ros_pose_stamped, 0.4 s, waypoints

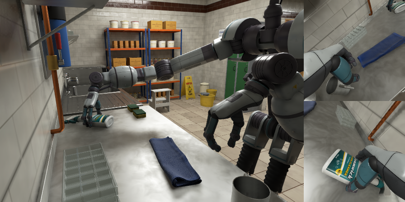R 842 -442 30, -5 3 -100, 61 79 0, 92, tips 22 1 154, 29 115 155, 5 110 155. L 525 255 147, 0 0 -100, -98 22 0, 32, tips 21 -32 153, 29 -84 154, 6 -85 155. Camera 923 668 425, -36 -90 -26, -93 38 -2
right_pose: {position: {x: 0.8417, y: -0.4420, z: 0.0296}, orientation: {x: -0.320, y: -0.947, z: -0.008, w: 0.029}}
right_gripper: {position: 0.0916}
right_thumb: {thumb_x: 0.0216, thumb_y: 0.0005, thumb_z: 0.1536}
right_index: {index_x: 0.0294, index_y: 0.1150, index_z: 0.1549}
right_middle: {middle_x: 0.0052, middle_y: 0.1100, middle_z: 0.1548}
left_pose: {position: {x: 0.5249, y: 0.2548, z: 0.1474}, orientation: {x: 0.626, y: -0.780, z: 0.001, w: 0.000}}
left_gripper: {position: 0.0321}
left_thumb: {thumb_x: 0.0214, thumb_y: -0.0319, thumb_z: 0.1530}
left_index: {index_x: 0.0294, index_y: -0.0840, index_z: 0.1544}
left_middle: {middle_x: 0.0059, middle_y: -0.0846, middle_z: 0.1545}

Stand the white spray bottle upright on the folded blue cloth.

right_pose: {position: {x: 0.8347, y: -0.4285, z: 0.0596}, orientation: {x: -0.319, y: -0.942, z: 0.034, w: -0.101}}
right_gripper: {position: 0.0780}
right_thumb: {thumb_x: 0.0216, thumb_y: 0.0305, thumb_z: 0.1526}
right_index: {index_x: 0.0289, index_y: 0.0953, index_z: 0.1558}
right_middle: {middle_x: 0.0057, middle_y: 0.0976, middle_z: 0.1535}
left_pose: {position: {x: 0.5244, y: 0.2554, z: 0.1484}, orientation: {x: 0.626, y: -0.779, z: 0.000, w: 0.002}}
left_thumb: {thumb_x: 0.0214, thumb_y: -0.0320, thumb_z: 0.1530}
left_index: {index_x: 0.0297, index_y: -0.0840, index_z: 0.1546}
left_middle: {middle_x: 0.0057, middle_y: -0.0842, middle_z: 0.1545}
